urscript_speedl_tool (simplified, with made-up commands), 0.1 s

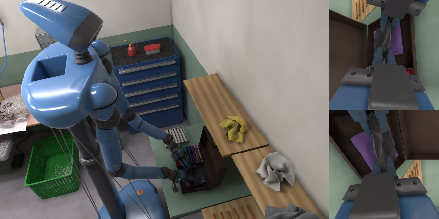R 33 1416 911, 69 69 21, 72 -69 -7, 17. L 20 1393 998, 53 60 -60, -71 70 7, 16. Base. Camera 1463, -6 66 75, 100 9 0

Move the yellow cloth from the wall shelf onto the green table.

right: speedl(in_tool([0.000, 0.000, 0.000, 0.00, 0.00, 0.00]), a=5)
right: rq_move(202)
left: speedl(in_tool([0.000, 0.000, 0.000, 0.00, 0.00, 0.00]), a=5)
left: rq_move(213)
set_base([0.000, 0.000, 0.00])
